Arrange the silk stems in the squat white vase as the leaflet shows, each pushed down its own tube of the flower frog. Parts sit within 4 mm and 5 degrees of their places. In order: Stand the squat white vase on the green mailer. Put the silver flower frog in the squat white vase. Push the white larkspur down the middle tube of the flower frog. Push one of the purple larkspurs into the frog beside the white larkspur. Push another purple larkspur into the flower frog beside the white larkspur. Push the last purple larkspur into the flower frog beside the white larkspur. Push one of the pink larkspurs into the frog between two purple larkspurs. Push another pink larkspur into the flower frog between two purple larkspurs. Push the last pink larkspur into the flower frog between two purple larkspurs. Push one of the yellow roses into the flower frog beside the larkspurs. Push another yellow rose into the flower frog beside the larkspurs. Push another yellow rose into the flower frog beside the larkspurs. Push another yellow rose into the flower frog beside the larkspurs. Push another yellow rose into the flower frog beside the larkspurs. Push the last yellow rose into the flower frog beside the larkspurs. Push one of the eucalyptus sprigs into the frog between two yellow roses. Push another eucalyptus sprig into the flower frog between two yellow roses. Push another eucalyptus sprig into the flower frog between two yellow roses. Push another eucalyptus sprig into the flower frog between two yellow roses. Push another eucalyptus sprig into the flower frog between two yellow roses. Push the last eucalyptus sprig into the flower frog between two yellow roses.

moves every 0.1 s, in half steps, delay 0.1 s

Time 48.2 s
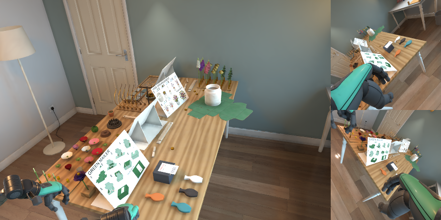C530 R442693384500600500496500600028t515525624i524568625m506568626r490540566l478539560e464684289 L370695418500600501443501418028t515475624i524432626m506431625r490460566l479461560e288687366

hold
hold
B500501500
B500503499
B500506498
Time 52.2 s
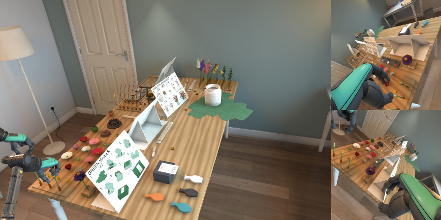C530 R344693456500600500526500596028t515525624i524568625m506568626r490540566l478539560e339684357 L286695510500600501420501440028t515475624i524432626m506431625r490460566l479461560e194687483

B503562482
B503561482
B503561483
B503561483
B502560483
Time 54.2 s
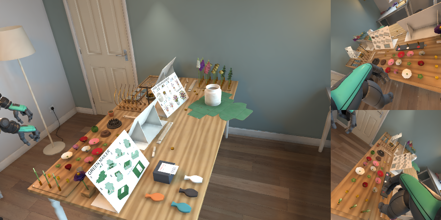C530 R287693528500600500548500588028t515525624i524568625m506568626r490540566l478539560e258684434 L243695595500600500408501460028t515475624i524432626m506431625r490460566l479461560e147687592

B501537490
B502535490
B501533490
B501531491
B501528492
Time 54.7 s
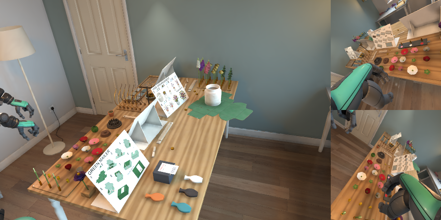C530 R279693542500600500552500585028t515525624i524568625m506568626r490540566l478539560e245684451 L238695611500600500407501464028t515475624i524432626m506431625r490460566l479461560e141687613

B501526493
B501523494
B501521494
B500518495
B500516496
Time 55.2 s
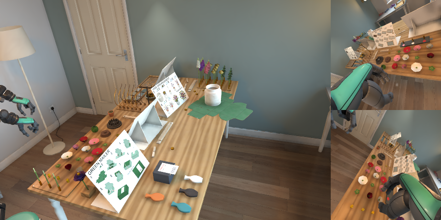C530 R275693551500600500554500584028t515525624i524568625m506568626r490540566l478539560e238684460 L235695620500600500406501466028t515475624i524432626m506431625r490460566l479461560e139687625

B501513496
B501511497
B500508498
B500505498
hold
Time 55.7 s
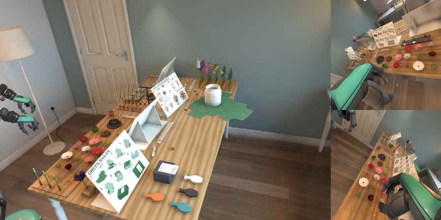C530 R273693554500600500555500584028t515525624i524568625m506568626r490540566l478539560e236684464 L234695625500600500405501467028t515475624i524432626m506431625r490460566l479461560e138687630

hold
hold
B501501500
B502503499
B504505499
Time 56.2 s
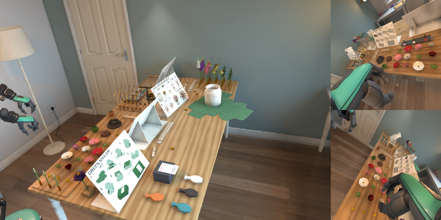C530 R273693554500600500555500584028t515525624i524568625m506568626r490540566l478539560e236684464 L235695624500600501405501467028t515475624i524432626m506431625r490460566l479461560e138687630

B506508499
B508511498
B510514497
B513516497
B515519496
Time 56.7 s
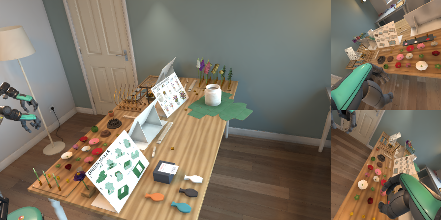C530 R275693561500600500556500583028t515525624i524568625m506568626r490540566l478539560e237684472 L237695632501600501405501468028t515475624i524432626m506431625r490460566l479461560e140687639

B516522496
B518524495
B520526495
B522529494
B524532494
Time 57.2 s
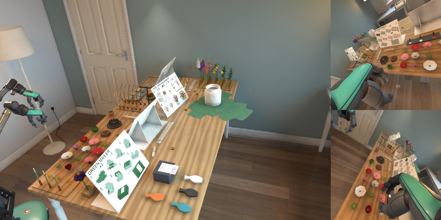C530 R279693576500600500557500582028t515525624i524568625m506568626r490540566l478539560e239684487 L243695647501600501405501470028t515475624i524432626m506431625r490460566l479461560e146687656

B526534493
B528536493
B529539493
B530541492
B532542491
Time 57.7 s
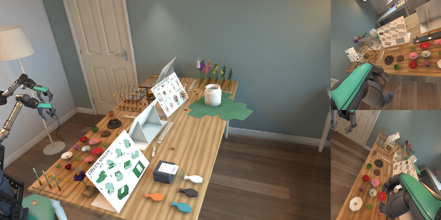C530 R285693595500600500559500581028t515525624i524568625m506568626r490540566l478539560e242684505 L250695667500600501404501472028t515475624i524432626m506431625r490460566l479461560e153687676

B534544491
B535546491
B537548491
B538550491
B539551490
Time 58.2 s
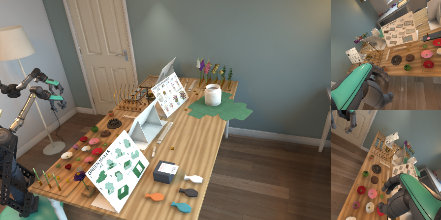C530 R294693621500600500562500579028t515525624i524568625m506568626r490540566l478539560e248684532 L262695695501600501403501476028t515475624i524432626m506431625r490460566l479461560e165687706

B540552489
B541554489
B542555489
B543556489
B544557489
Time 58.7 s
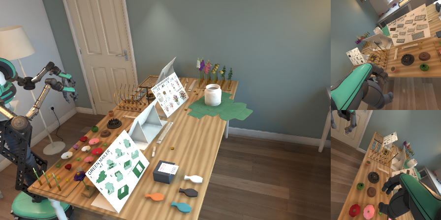C530 R306693652500600500565500576028t515525624i524568625m506568626r490540566l478539560e256684564 L277695726501600501402501480028t515475624i524432626m506431625r490460566l479461560e180687741

B544558489
B545559489
B545559488
B546560488
B546560488
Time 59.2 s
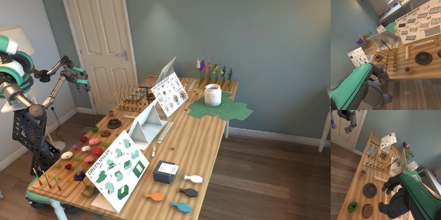C530 R320693684500600500568500573028t515525624i524568625m506568626r490540566l478539560e267684599 L294695760501600500401501484028t515475624i524432626m506431625r490460566l479461560e198687779

B546560488
B546560488
B547561488
B546561488
B546560489
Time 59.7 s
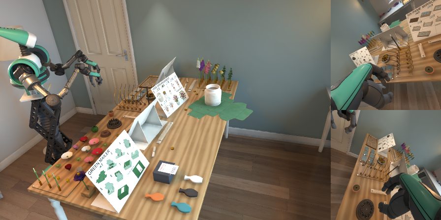C530 R338693721500600500572500569028t515525624i524568625m506568626r490540566l478539560e282684641 L316695798501600500401501489028t515475624i524432626m506431625r490460566l479461560e223687825

B546559489
B545559488
B545559488
B544558489
B543557489
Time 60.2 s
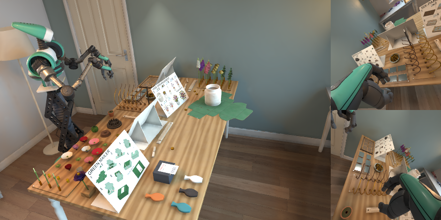C530 R356693752500600500575500566028t515525624i524568625m506568626r490540566l478539560e296684675 L337695830501600500400501493028t515475624i524432626m506431625r490460566l479461560e245687861

B543556489
B543555489
B541554489
B540552490
B539551490
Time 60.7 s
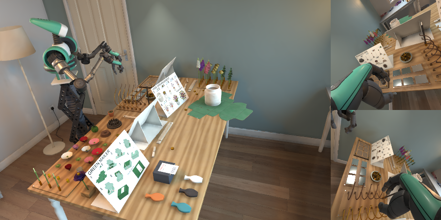C530 R371693778500600500577500563028t515525624i524568625m506568626r490540566l478539560e307684700 L355695857500600500400500497028t515475624i524432626m506431625r490460566l479461560e262687888

B537549490
B536548491
B535546491
B534544491
B532542492
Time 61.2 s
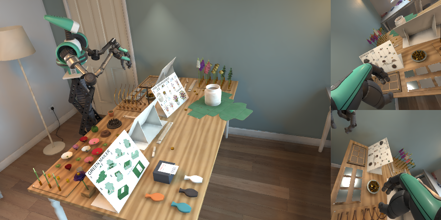C530 R389693805500600500580500560028t515525624i524568625m506568626r490540566l478539560e323684732 L376695884501600500400501501028t515475624i524432626m506431625r490460566l479461560e287687921

B531540492
B529538492
B527536493
B525534494
B524532494
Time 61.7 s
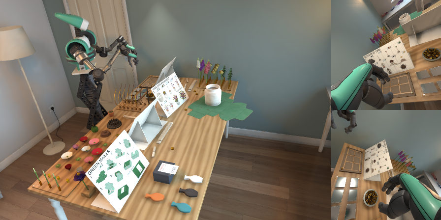C530 R402693823500600500581500558028t515525624i524568625m506568626r490540566l478539560e334684753 L391695903501600500400501504028t515475624i524432626m506431625r490460566l479461560e303687943

B522529494
B520526495
B518524496
B516522496
B514519496
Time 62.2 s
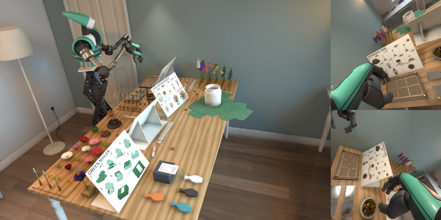C530 R411693835500600500582500557028t515525624i524568625m506568626r490540566l478539560e341684764 L401695914500600500400500505028t515475624i524432626m506431625r490460566l479461560e313687955

B513516497
B511513497
B508511498
B506508498
B504505499
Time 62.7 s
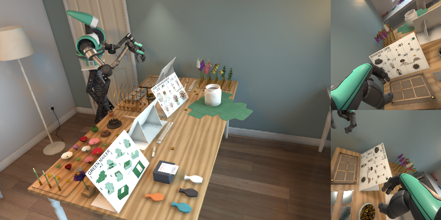C530 R416693842500600500583500556028t515525624i524568625m506568626r490540566l478539560e346684773 L408695921500600500400500507028t515475624i524432626m506431625r490460566l479461560e321687964

hold
hold
hold
hold
hold
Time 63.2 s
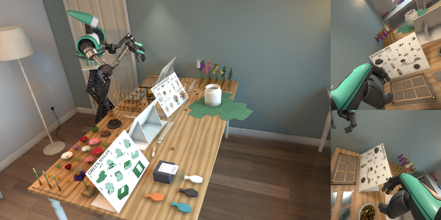C530 R416693842500600500583500556028t515525624i524568625m506568626r490540566l478539560e347684774 L408695922501600500400501507028t515475624i524432626m506431625r490460566l479461560e321687965

hold
R505506492502502500500
R511516481504504502500
R518540473506506502500
R524566466508506501500
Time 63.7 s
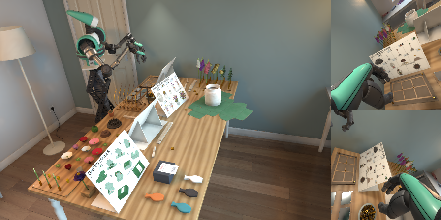C530 R418695840500600502584499554028t515525624i524568625m506568626r490540566l478539560e346685773 L408695922501600500400501507028t515475624i524432626m506431625r490460566l479461560e321687965

R525582464508506501500
R524590466506508500500
R522594470504508500500
R520596472502510500500
R518596477500510498500
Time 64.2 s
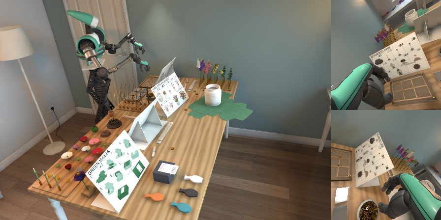C530 R425719831499600508588497548028t515525624i524568625m506568626r490540566l478539560e337690770 L408695922501600500400501507028t515475624i524432626m506431625r490460566l479461560e321687965

R516596479498512498500
R517596481496512498500
R515598483494514498500
R513598489492514499500
R513598491492514501500
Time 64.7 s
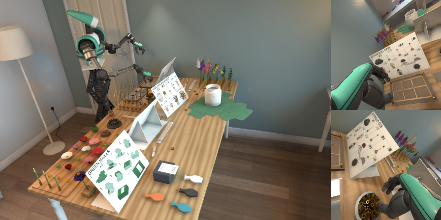C530 R429745825500600505593498538028t515525624i524568625m506568626r490540566l478539560e333694774 L408695922501600500400501507028t515475624i524432626m506431625r490460566l479461560e321687965

R512592493494512500500
R506582496494508498500
R502562498496506498500
R502542502
R502520502
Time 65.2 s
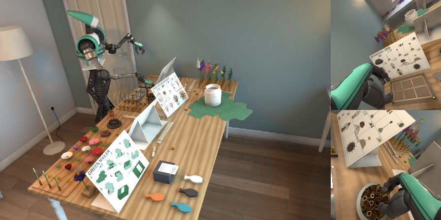C530 R431767823500600500595500530028t515525624i524568625m506568626r490540566l478539560e333698783 L408695922501600500400501507028t515475624i524432626m506431625r490460566l479461560e321687965

hold
hold
hold
R500510498
R502522496500500502500
R502524496
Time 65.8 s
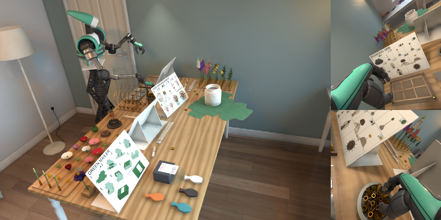C530 R431770823500600500595500530028t515525624i524568625m506568626r490540566l478539560e334698785 L408695922501600500400501507028t515475624i524432626m506431625r490460566l479461560e321687965

R502522500t500502500i500497500m500497500
R500522500t500504500i500495500m500494500
R500518500i500495500
R500510500t500504501i500495500m500494500
Rt500503501i500495500m500494500
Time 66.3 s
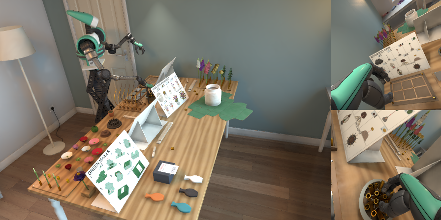C530 R432776822499600500595501530020t515529624i524564626m506563626r490540566l478539560e336698787 L408695922501600500400501507028t515475624i524432626m506431625r490460566l479461560e321687965

Rt500504500i500494500
Rt500506500i500494500m500494500
Rt500506500i500494500m500494500
Rt500504500i500493500m500494500
Rt500504499i499496499m500499499
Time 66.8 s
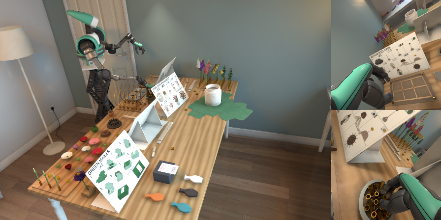C530 R432775823500600500595500530008t515533625i524558626m506555626r490540566l478539560e336698787 L408695922501600500400501507028t515475624i524432626m506431625r490460566l479461560e321687965

Rt500508497i498495498m500498498r500500499l501500499
Rt500510496i498496497m500497497r500500497l501500497
Rt500510497i499495498m500495498
Rr500500497l501500497
Ri499495498r500500497l501501497
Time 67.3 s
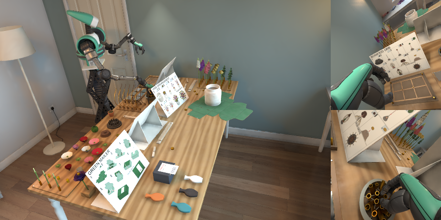C530 R432776822500600500595500530004t515536624i524555626m506554625r490540563l479539557e336698787 L408695922501600500400501507028t515475624i524432626m506431625r490460566l479461560e321687965

R500498500m500496498
R500492500r500500497l500500498
R500482500r500501497l500500498
R502474498
R500472498
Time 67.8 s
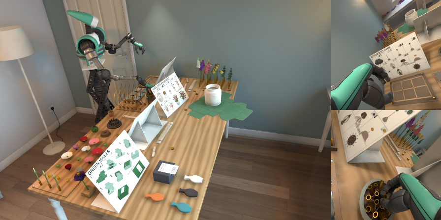C530 R432774823499600500595501530004t515536624i524555625m506554625r490540559l479540553e335698786 L408695922501600500400501507028t515475624i524432626m506431625r490460566l479461560e321687965

R500472500m500495497r500501498l500501499
R500476502
R500484500
R500494500t501510497r500501499l500501499
hold
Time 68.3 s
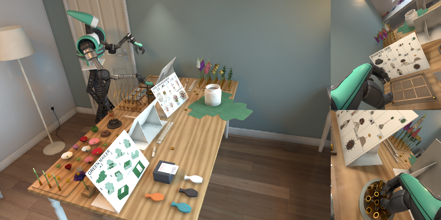C530 R432768822500600500595500530004t515536624i524555625m507554625r490542557l479541552e334698784 L408695922501600500400501507028t515475624i524432626m506431625r490460566l479461560e321687965

hold
R500478500
R500454500
R500432498
R500418498
